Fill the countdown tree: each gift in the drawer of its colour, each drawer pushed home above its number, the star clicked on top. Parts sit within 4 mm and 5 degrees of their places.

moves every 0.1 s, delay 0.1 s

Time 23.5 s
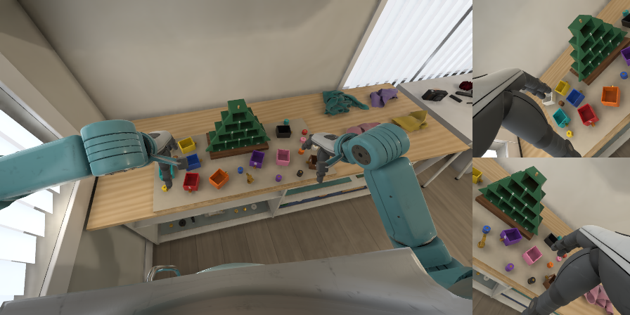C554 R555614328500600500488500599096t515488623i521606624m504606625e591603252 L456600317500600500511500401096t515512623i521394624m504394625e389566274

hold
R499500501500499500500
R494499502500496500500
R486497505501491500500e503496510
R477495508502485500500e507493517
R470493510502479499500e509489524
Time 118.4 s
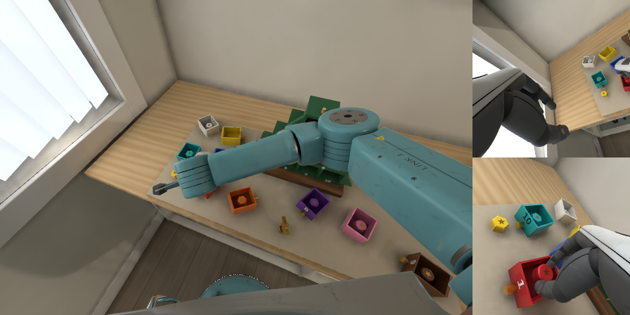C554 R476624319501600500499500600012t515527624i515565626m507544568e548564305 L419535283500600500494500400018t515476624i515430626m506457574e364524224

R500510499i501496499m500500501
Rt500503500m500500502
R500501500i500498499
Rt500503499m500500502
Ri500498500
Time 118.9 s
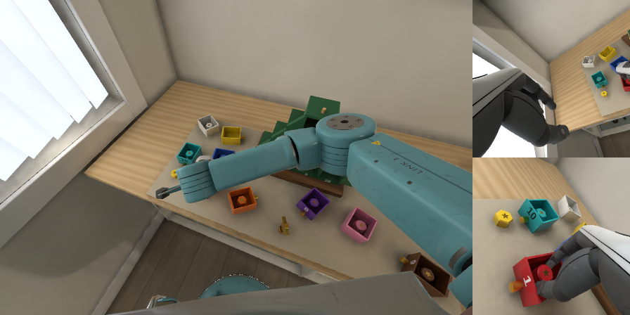C554 R476627319500600500499500600013t515526625i515565625m507543570e548566305 L419535283500600500494500400018t515476624i515430626m506457574e364524224

Rt500501500i500499500
R500499500t500499500i500499500m500500499
Ri501500500
R500499500t500498500i500502500
R500496500t500497500i500503500
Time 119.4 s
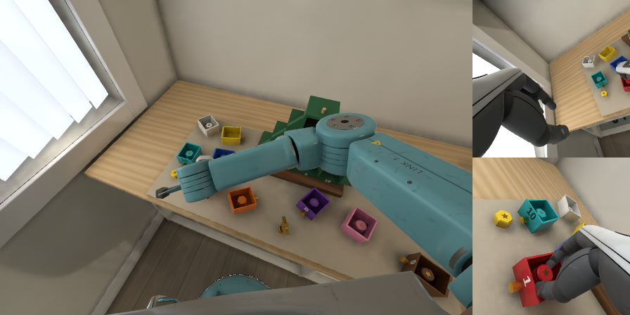C554 R476627319500600500499500600015t515525625i516566626m507543570e548565305 L419535283500600500494500400018t515476624i515430626m506457574e364524224

R500492500t500496500i500504500
R500487500t500498500i500504500m500500502e500491504
R500482500e500488505
R499476497m500500504
R497473492
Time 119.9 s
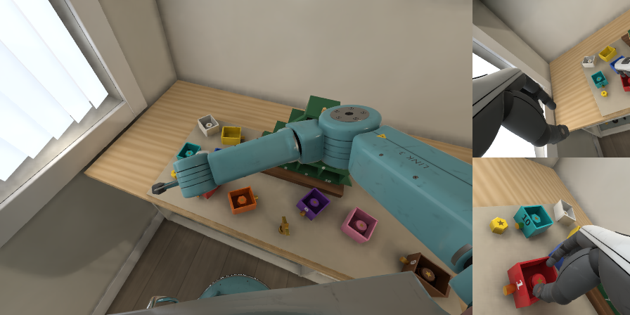C554 R476620319500600500499500600021t515521625i516571626m507543571e548562306 L419534283500600500494500400018t515476624i515430626m506457574e364524224

R497480493t500501500
R498491497
hold
R500500500
hold
B498496493
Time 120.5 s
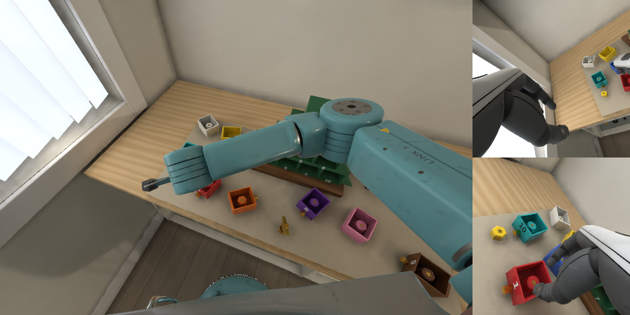C554 R475613316500600500499500600020t515522625i516571626m507543574e547559307 L419534283500600500494500400018t515476624i515430626m506457574e364524224

B495488478
B491479461
B487472447
B486469442
B486470444
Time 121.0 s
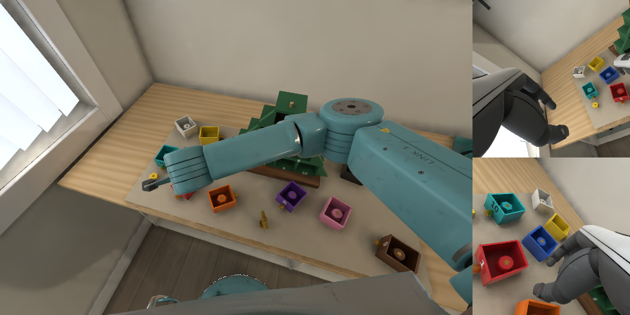C554 R476613316501600500499500600020t515522625i516571626m507543574e551559305 L419534283500600500494500400018t515476624i515430626m506457574e367523227

B489476454
B493484469
B497494487
hold
hold
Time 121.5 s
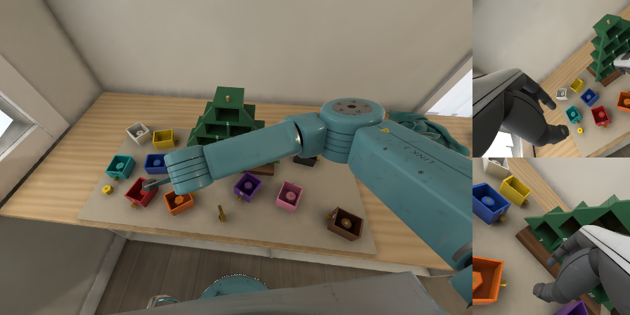C554 R475613316500600500499500600020t515522625i516571626m507543574e546559307 L419534283500600500494500400018t515476624i515430626m506457574e364523224

hold
hold
hold
hold
L494516509500497500500t500503500i500497500
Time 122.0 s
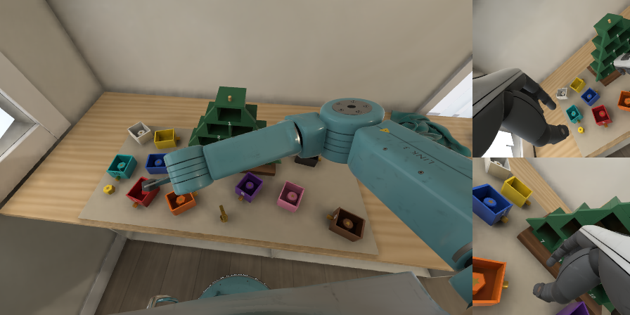C554 R475613316500600500499500600020t515522625i516571626m507543574e547559307 L419534283500600500494500400018t515476624i515430626m506457574e364524224

L489532519500494500500t500507500i500493500
L484545525500490500500
L482551528500487500500
L482555528500485500500
L484557526501484500500
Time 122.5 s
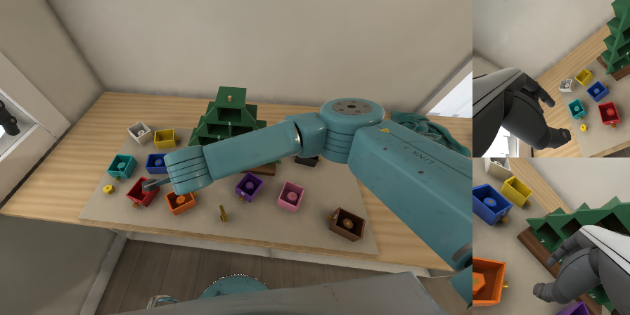C554 R475613316500600500499500600020t515522625i516571626m507543574e547559307 L413552293500600500508500400028t515483624i515423626m506457574e364530223

L485559523501483500500
L487561521501483500500
L488562519500483500500
L489562518500483501500e502503527
L489562518501483501500
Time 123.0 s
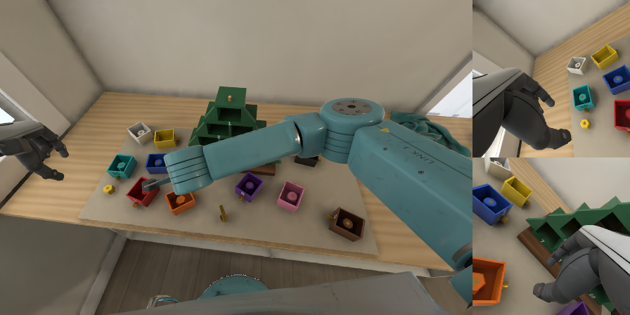C554 R475613316500600500499500600020t515522625i516571626m507543574e547559307 L405587306501600499540499408028t515483624i515423626m506457574e364535231

L489561518501484500500
L490561516500486500500
L491557514501488500500
L494547509501491500500e509514525
L497534505501495500500e507509518
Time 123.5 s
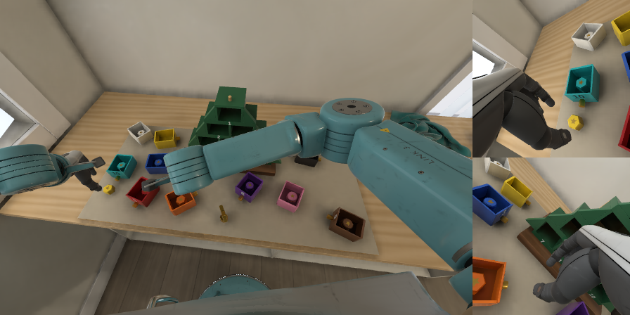C554 R475613316501600500499500600020t515522625i516571626m507543574e547559307 L400616313500600500561499420028t515483624i515423626m506457574e367540245

L499518503
L500506501500499500500
hold
hold
L499509500t500496500i500503500
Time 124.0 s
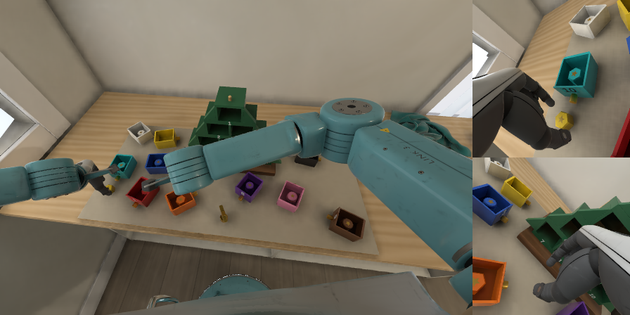C554 R475613316500600500499500600020t515522625i516571626m507543574e547559307 L399625315500600500564500424028t515483624i515423626m506457574e369542250

L499517499500500501500t500491500i500509500
L499514499t500495500i500507500
L500506500t501491498i501509498m500500499
Lt500499500i500503500m499500500
Lt499498500i499504500
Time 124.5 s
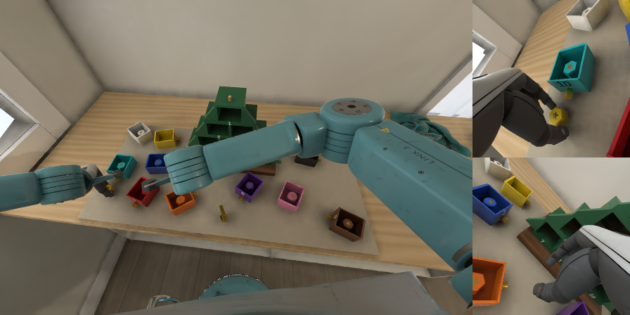C554 R475613316500600500499500600020t515522625i516571626m507543574e547559307 L399630315499600500564500424014t516474623i516433625m506457574e370544251

Lt499499501
Lt500497500
Lt501494499i501507498m501500500
L501497501t502483495i503519494m501500497
L505483507500498500500t503475491i505526490
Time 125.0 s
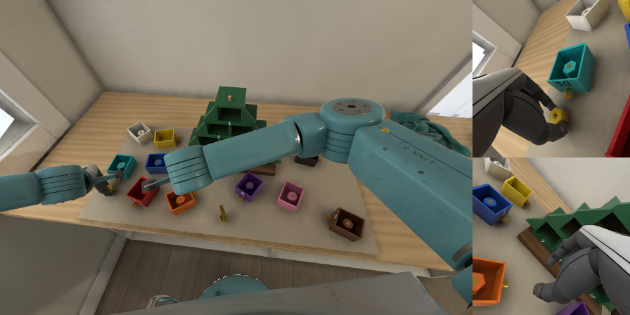C554 R475613316500600500499500600020t515522625i516571626m507543574e547559307 L399630315500600500564500424011t515472624i515436625m506457573e370544251

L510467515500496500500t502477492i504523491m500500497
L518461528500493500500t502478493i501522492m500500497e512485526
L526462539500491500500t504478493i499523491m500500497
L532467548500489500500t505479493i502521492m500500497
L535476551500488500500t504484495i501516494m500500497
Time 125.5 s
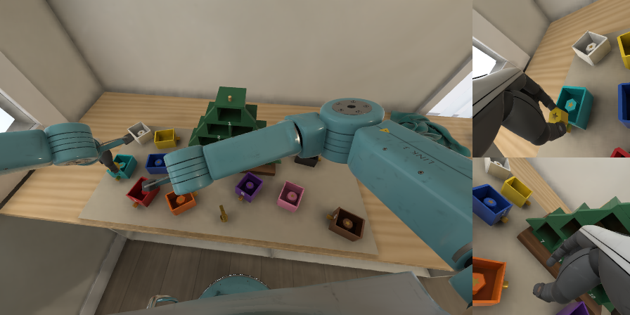C554 R475613316501600500499500600020t515522625i516571626m507543574e547559307 L408613329500600500573500432010t514472624i517437625m507457569e374539261

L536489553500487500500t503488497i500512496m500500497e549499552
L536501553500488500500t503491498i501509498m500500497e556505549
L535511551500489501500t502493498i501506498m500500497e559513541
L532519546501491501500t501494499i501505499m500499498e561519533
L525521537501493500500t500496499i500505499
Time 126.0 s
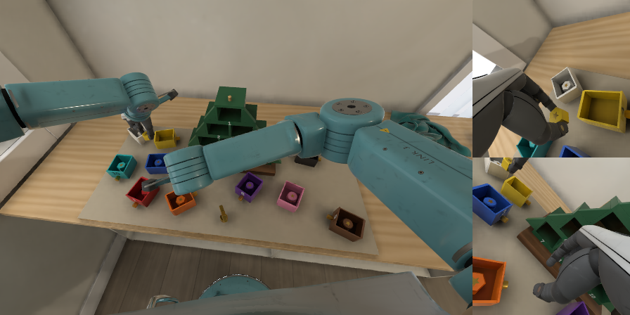C554 R475613316501600500499500600020t515522625i516571626m507543574e547559307 L428613358499600499587500451011t517473624i515436625m507456564e408543290

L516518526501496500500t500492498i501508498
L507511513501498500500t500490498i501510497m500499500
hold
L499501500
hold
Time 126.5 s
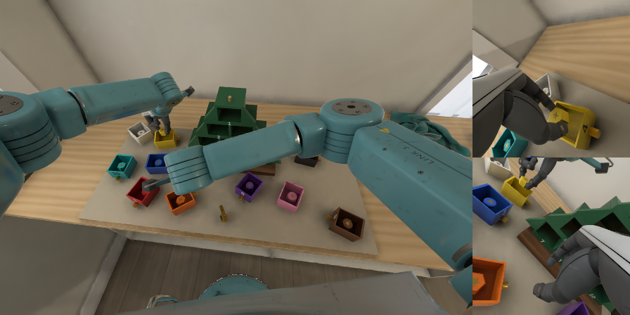C554 R475614316501600500499500600020t515522625i516571626m507543574e547559307 L433618365500600500589500455012t516473624i515436625m507455563e419547294

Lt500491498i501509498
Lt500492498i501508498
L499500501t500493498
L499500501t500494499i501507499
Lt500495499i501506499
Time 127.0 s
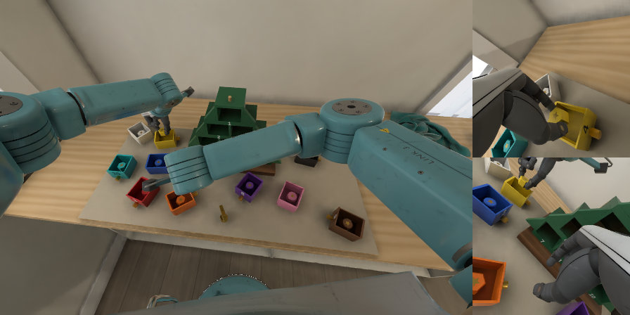C554 R475614317500600500499500600020t515522625i516571626m507543574e547559307 L433618366500600500589500455012t516473624i515436625m507455563e419548294

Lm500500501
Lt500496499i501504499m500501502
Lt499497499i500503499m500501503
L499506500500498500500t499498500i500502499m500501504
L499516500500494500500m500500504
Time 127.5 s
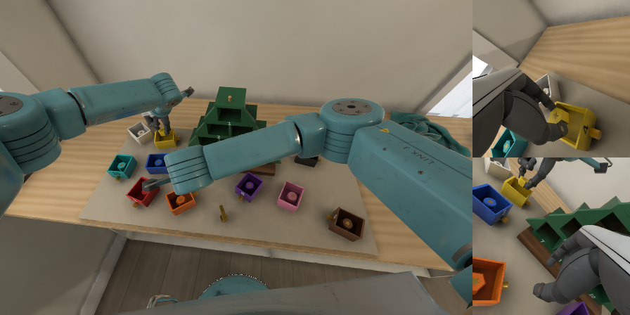C554 R475613317500600500499500600020t515522625i516571626m507543574e547559307 L432619366500600500590500455012t515473624i515436626m507456566e419548294

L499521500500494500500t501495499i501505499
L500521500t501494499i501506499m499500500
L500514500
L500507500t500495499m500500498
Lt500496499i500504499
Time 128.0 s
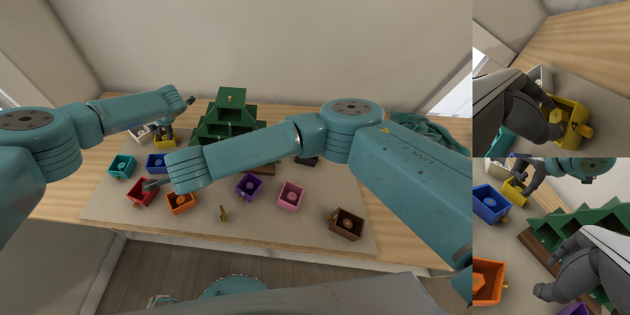C554 R475613316500600500499500600020t515522625i516571626m507543574e547559307 L432627365500600500592500460012t515473624i515436626m506456568e424554294

L500500500500499500500t500497499m500500501
Li500503499
Lt500498500i500502500m500500503
Lt500499500i500501500m500500501
Lt500499500i500501500m500500499
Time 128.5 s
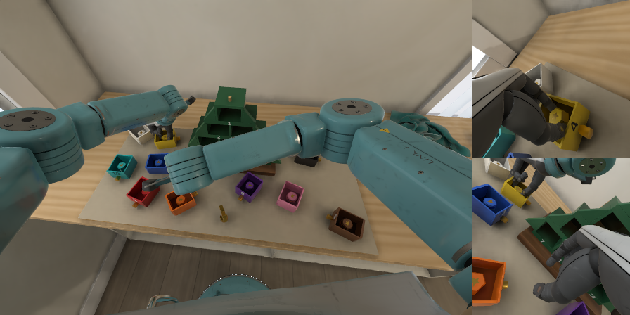C554 R475613316500600500499500600020t515522625i516571626m507543574e547559307 L432627366500600500592500461013t515474625i515435626m506457569e424554294

L500499500t500501500i500500499
Lt500502500i500499500
L500497500t500502500i500498500
L500493500t500503500i500497500
L500487500i500495500m500500501
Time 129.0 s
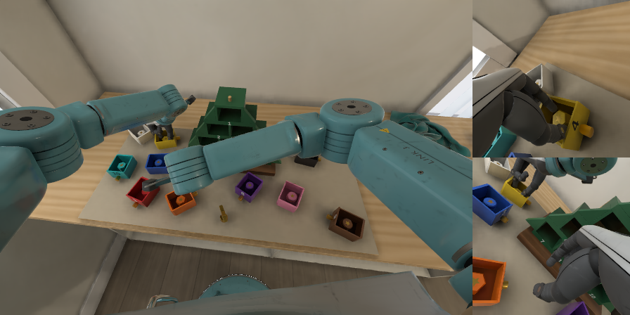C554 R475614316500600500499500600020t515522625i516571626m507543574e547559307 L432626365500600500592500461016t515476625i515433626m506457568e424553294

L500482500t500501500m500500502
L500484500m500499504
L500491500
Lm500500502
Lm500500502
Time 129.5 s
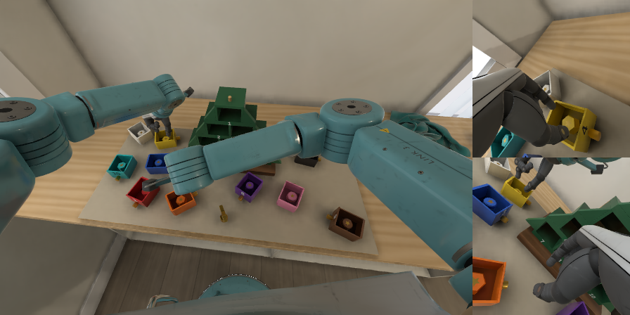C554 R475614317500600500499500600020t515522625i516571626m507543574e547559307 L432620366500600500592500461020t515477625i515429626m506456571e421550294

hold
Lm500500502
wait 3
R499500495 L500488495e491489500
R499500491 L500478491e484482499
R499499493 L499482493
L499493497
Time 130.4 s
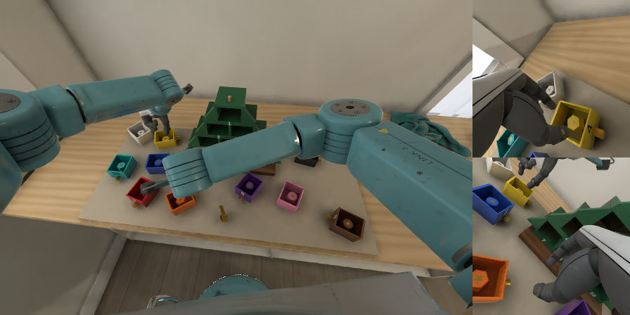C554 R475613314500600500498500600020t515522625i516571626m507543574e546559307 L432614363500600500592500461020t515477625i515429626m507456574e417545294

R500500500
hold
hold
hold
B500504497
B502515488
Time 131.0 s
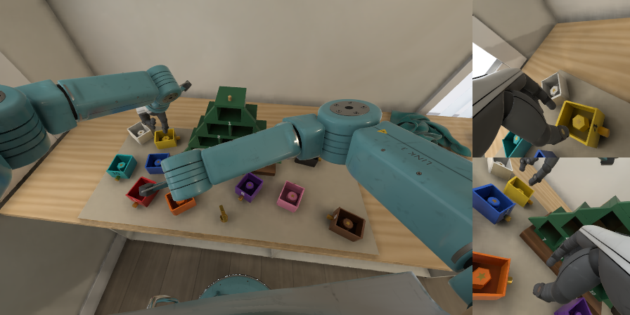C554 R475613314500600500499500600020t515522625i516571626m507543574e546559306 L432613363500600500592500461020t515477625i515429626m507456574e416544294

B503529476
B505542465
B506551458
B507555454
B507553455
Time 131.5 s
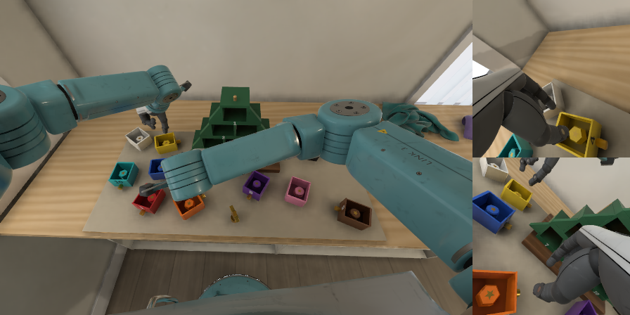C554 R475613314500600500499500600020t515522625i516571626m507543574e546559307 L432613363500600500592500461020t515477625i515429626m507456574e417545294

B507548459
B505538467
B503525478
B501510491
R502500500
